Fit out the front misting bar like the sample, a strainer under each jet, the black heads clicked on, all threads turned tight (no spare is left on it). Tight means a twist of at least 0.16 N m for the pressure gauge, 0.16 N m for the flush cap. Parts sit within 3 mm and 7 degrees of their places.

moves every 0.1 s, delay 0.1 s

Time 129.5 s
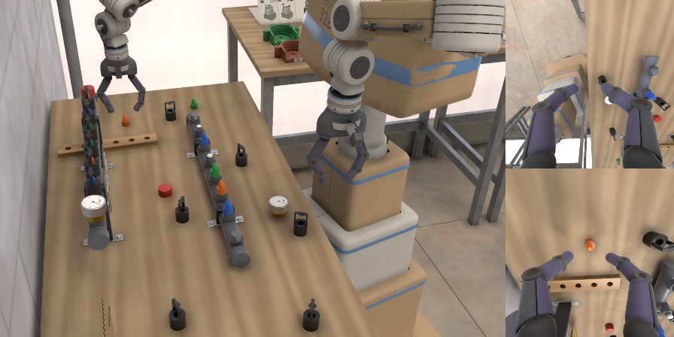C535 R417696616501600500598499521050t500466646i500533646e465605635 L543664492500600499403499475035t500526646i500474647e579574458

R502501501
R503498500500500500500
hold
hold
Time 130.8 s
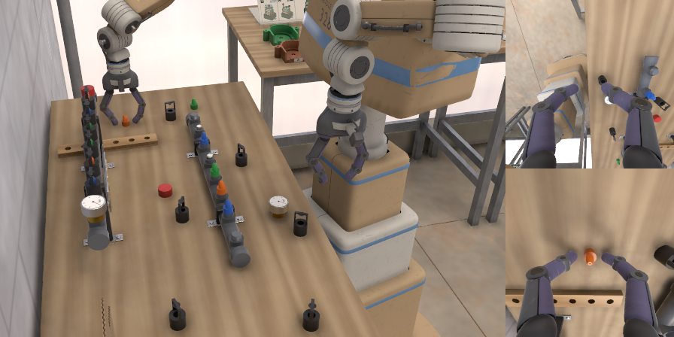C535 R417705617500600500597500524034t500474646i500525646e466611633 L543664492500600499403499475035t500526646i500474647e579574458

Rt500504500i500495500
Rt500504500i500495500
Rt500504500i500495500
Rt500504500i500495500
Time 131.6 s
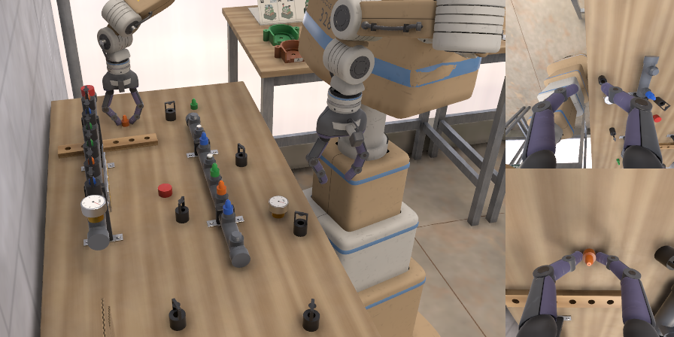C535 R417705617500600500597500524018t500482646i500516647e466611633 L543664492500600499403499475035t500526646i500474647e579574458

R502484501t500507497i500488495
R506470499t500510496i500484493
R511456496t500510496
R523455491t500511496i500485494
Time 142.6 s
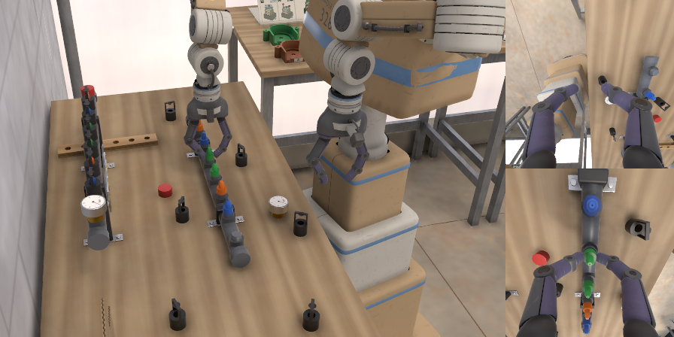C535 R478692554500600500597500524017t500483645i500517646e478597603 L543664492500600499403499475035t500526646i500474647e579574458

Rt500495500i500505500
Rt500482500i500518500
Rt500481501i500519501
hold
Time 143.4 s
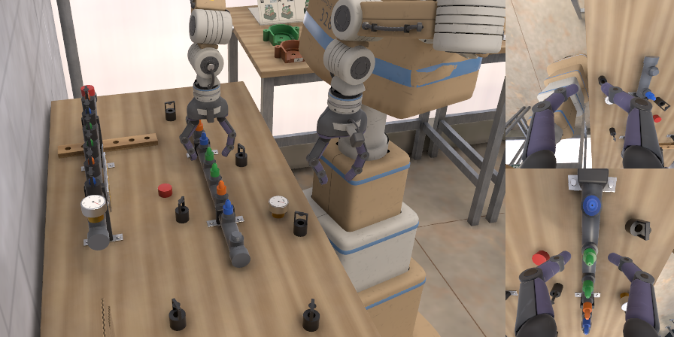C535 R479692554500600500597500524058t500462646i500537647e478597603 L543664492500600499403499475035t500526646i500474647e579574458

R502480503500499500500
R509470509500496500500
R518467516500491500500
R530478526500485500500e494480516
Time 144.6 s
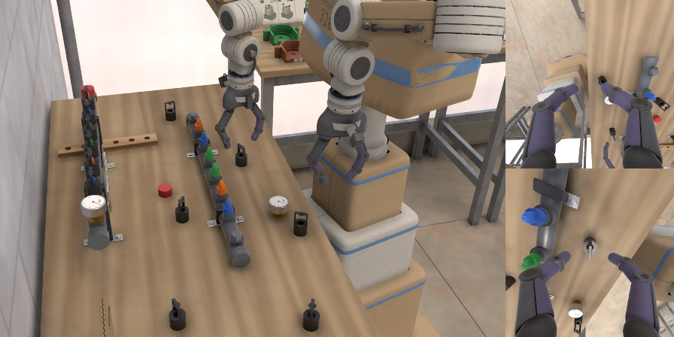C535 R497691569500600500585500553059t500462646i500537647e474595609 L543664492500600499403499475035t500526646i500474647e579574458

hold
R501505502499500500500t500505501i500495500
R501513502
R501517502t500505500i500495500
R501518502t500506500i500495500
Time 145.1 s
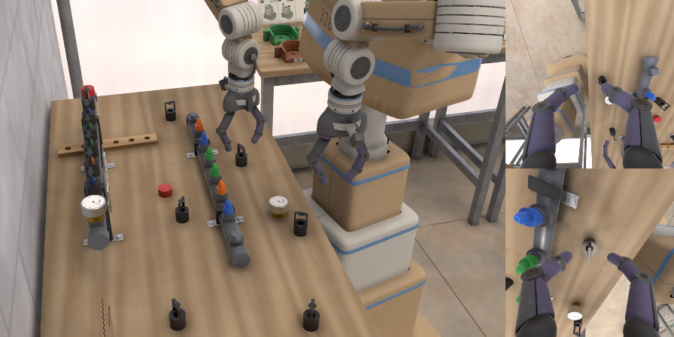C535 R497695569500600499585500553051t500466647i500534647e474599609 L543664492500600499403499475035t500526646i500474647e579574458

R501516502t500506500i500495500
R501513501t500505500i500494500
R500507501t500506500i500494500
Rt500506500i500494500
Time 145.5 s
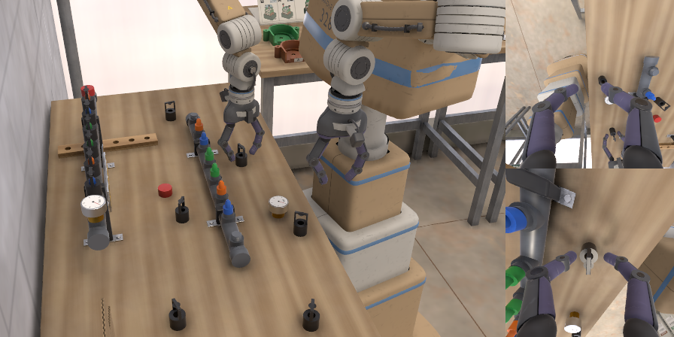C535 R497702569500600500585500553039t500472646i500528647e475603608 L543664492500600499403499475035t500526646i500474647e579574458

Rt500506500i500494500
Rt500506500i500494500
Rt500506500i500494500
Rt500502499i500498499
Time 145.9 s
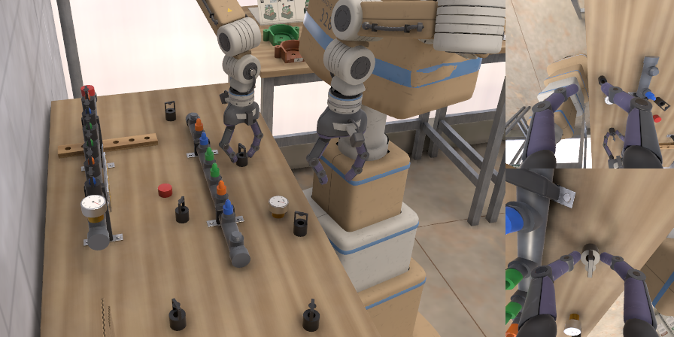C535 R497702569500600499585500553027t500479647i500523647e474603608 L543664492500600499403499475035t500526646i500474647e579574458

Rt500507497i500489496
R501498502t500512495i500480492
R501490502t500517493i500475489
R500480501t500516494i500476490
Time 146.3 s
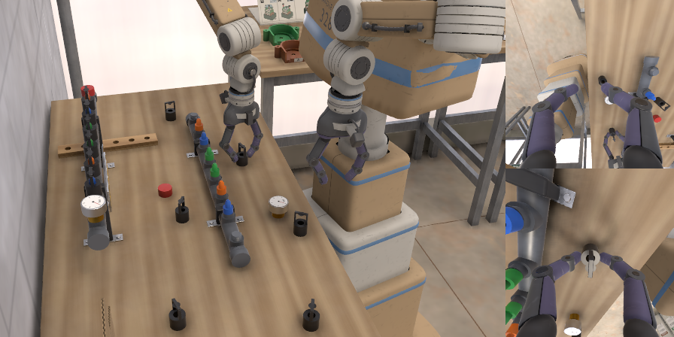C535 R497702569500600499585500553024t500480646i500521646e474602608 L543664492500600499403499475035t500526646i500474647e579574458

R500467501
R498457502500501500500t500514495i500480493
R484456503500506500500t500512496i500482494e497466514
R469462504500512500500t500514495i500480493e495472519
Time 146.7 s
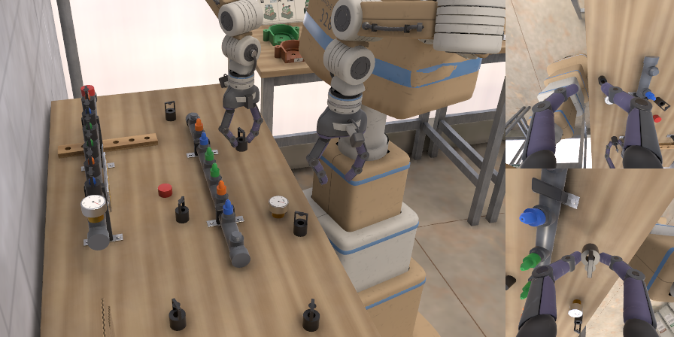C535 R496687569500600499586501551024t500480646i500521646e473590612 L544664492500600499403499475035t500526646i500474647e579575458

R460476505500517500500t500515494i500477491
R456490506500519499500t500514495i500479493
R464498505501515500500t500508497i500487496
R477499503500509500500t500507498i500489497
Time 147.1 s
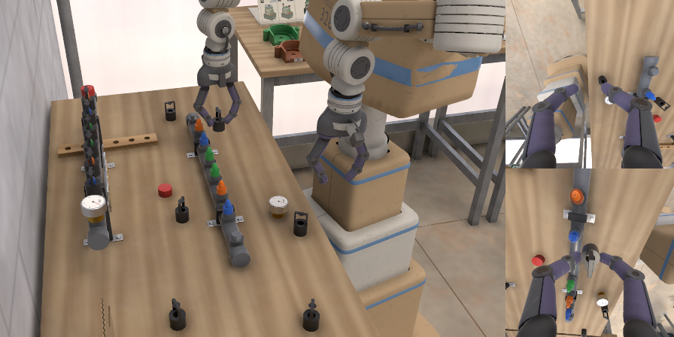C535 R479679571500600499596500529024t500481646i500521646e470587620 L543664492500600499403500475035t500526646i500474647e579574458

R490499502500505501500
R498499502500502501500
R501499501
hold
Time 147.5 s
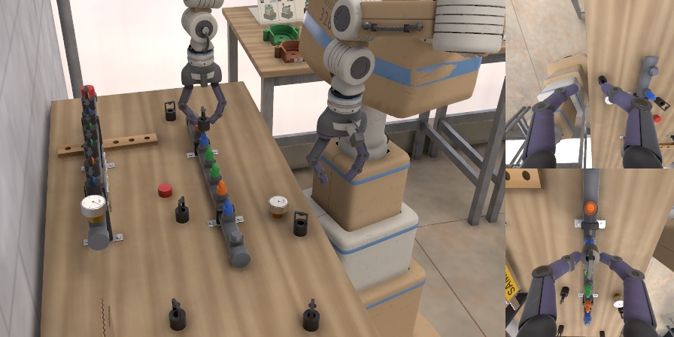C535 R475679571500600500597500523025t500480646i500521646e470587621 L544664492500600499403499475035t500526646i500474647e579574458

R500500501
R500506500500498500500
R500511499500497500500
R500513499
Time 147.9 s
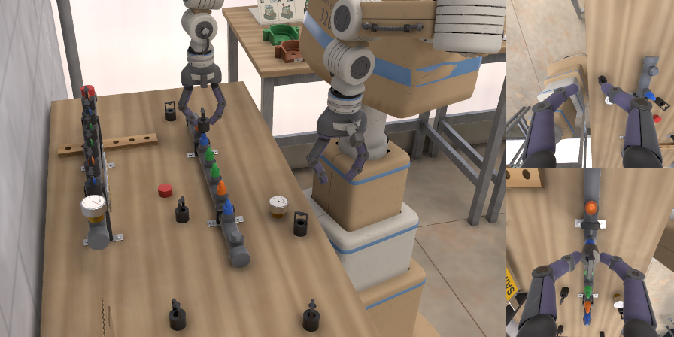C535 R474681571500600500597500525025t500480646i500521646e470589619 L543664492500600499403499475035t500526646i500474647e579574458

R501512501500499500500
R501511502
R501510502
R501509502
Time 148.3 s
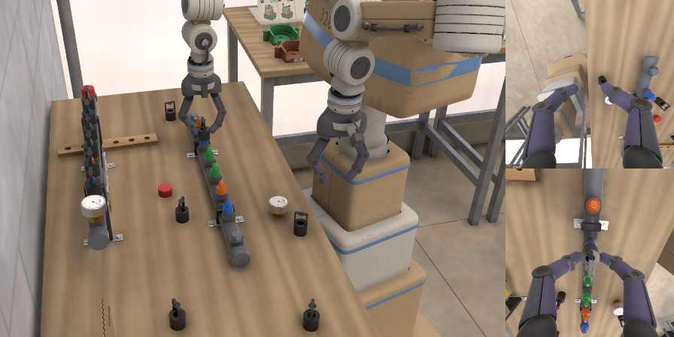C535 R474686571500600500597500526025t500480646i500521646e470592618 L543664492500600499403499475035t500526646i500474647e579574458

R501508502
R500505501
R500501501
Rt500509497i500488496
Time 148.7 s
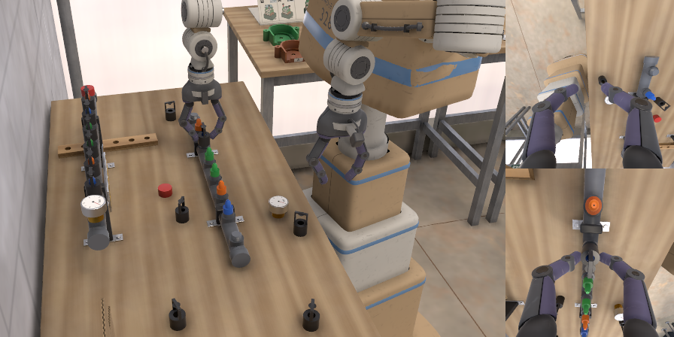C535 R474689571500600500597500526025t500480646i500521646e470594618 L543664492500600499403499475035t500526646i500474647e579574458

Rt500510496i500485495
Rt500508497i500488496
Rt500503499i500496499
Rt500498500i500501500
Rt500496500i500503500
Rt500495500i500505500
Ri500504500
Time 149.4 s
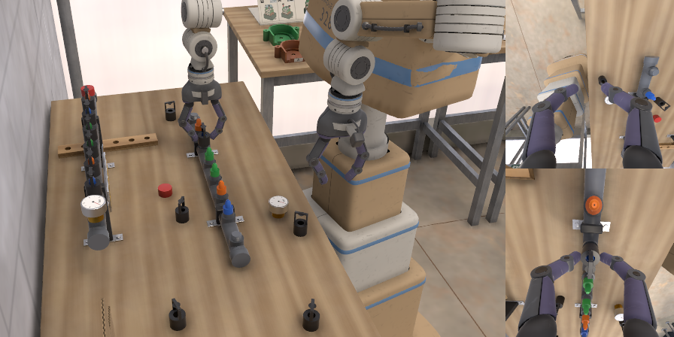C535 R474690571500600500597500526029t500477646i500523646e470594618 L543664492500600499403499475035t500526646i500474647e579574458

Rt500497500i500502500
hold
R501497501
R501492501
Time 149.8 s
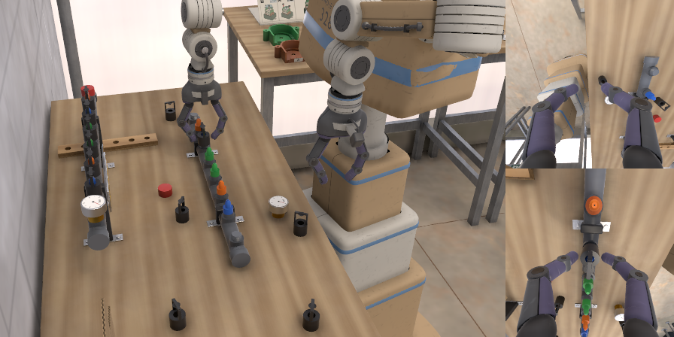C535 R474689571500600500597500526036t500474646i500526647e470594618 L543664492500600499403499475035t500526646i500474647e579574458

R501486502
R501480502500501500500
R501477502
R501479502500501500500
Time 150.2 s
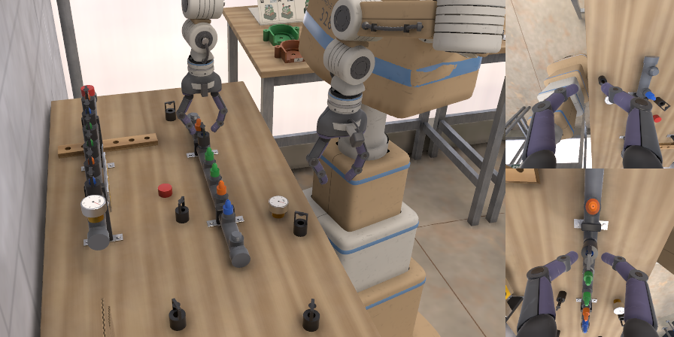C535 R474682571500600499597500525036t500474646i500526647e470589620 L543664492500600499403499475035t500526646i500474647e579574458

R501484502
R501491501
hold
hold
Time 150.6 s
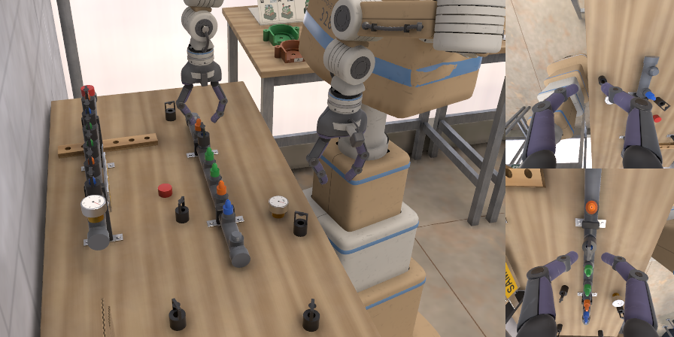C535 R474678571500600500597500524036t500474646i500526647e470587620 L543664492500600499403499475035t500526646i500474647e579574458

Rt500504500i500495500
hold
R500498501500501499500t500504500i500495500
Rt500504500i500495500
R501499501500500500500t500504500i500495500
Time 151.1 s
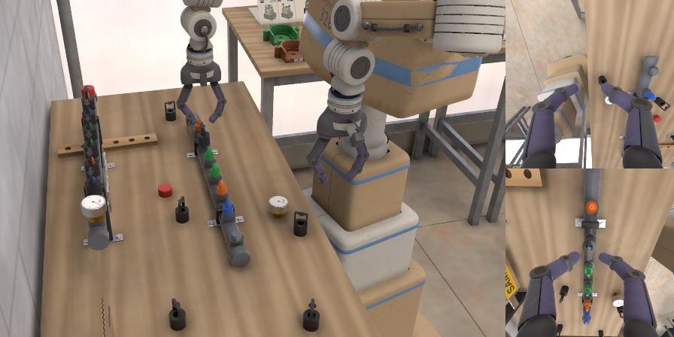C535 R474678571501600500597499524026t500478646i500521647e470587620 L543664492500600499403499475035t500526646i500474647e579574458

R501499501t500504500i500495500
Rt500504500i500495500
R500499501t500504500i500495500
R500499500t500504500i500495500
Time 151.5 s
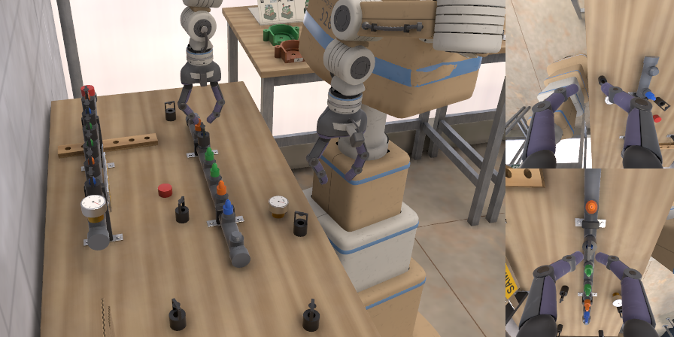C535 R474678571500600500597500524016t500483646i500515647e470587620 L543664492500600499403499475035t500526646i500474647e579574458

Rt500504500i500495500
Rt500504500i500495500
Rt500504500i500495500
R501503502t500504500i500495500
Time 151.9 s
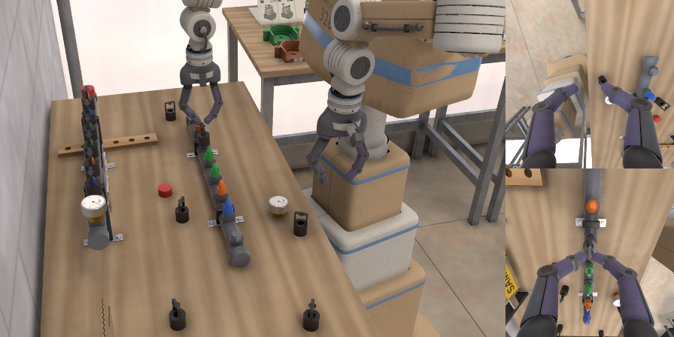C535 R474678570500600500597500524005t500488646i500510647e470587620 L543664492500600499403499475035t500526646i500474647e579574458

R501508502t500504500i500495500
R501510503t500504500i500496500
R502510504t500504500
R502513504t500502500i500501501
